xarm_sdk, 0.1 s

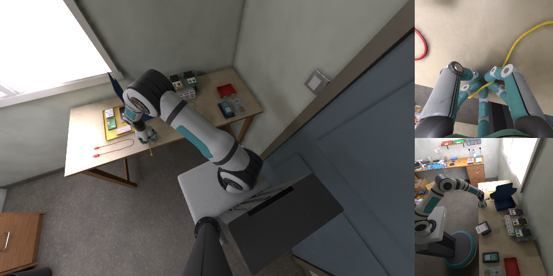R 551 317 860, 0 0 -100, -64 -77 0, 16, tips 0 -19 141, 15 -4 139, 8 11 139, -9 11 139, -12 -4 139. Base. Camera 0 161 1692, 41 -21 -89, -44 -90 0
arm.set_servo_cartesian([551.0, 316.6, 859.7, -179.8, -0.1, -40.0])
arm.set_gripper_position(86)
arm.move_thumb(0.0, -19.3, 140.7)
arm.move_index(14.7, -4.3, 139.4)
arm.move_middle(8.3, 11.4, 138.7)
arm.move_ring(-9.2, 11.2, 138.9)
arm.move_little(-12.5, -3.9, 138.9)
base.move(0.0, 0.0, 0.0)

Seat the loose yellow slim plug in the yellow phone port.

arm.set_servo_cartesian([550.6, 316.4, 861.7, -179.8, -0.1, -40.0])
arm.set_gripper_position(10)
arm.move_thumb(0.0, -10.7, 133.9)
arm.move_index(4.4, -1.4, 127.3)
arm.move_middle(2.5, 3.7, 127.3)
arm.move_ring(-2.6, 3.6, 127.1)
arm.move_little(-4.2, -1.6, 126.9)
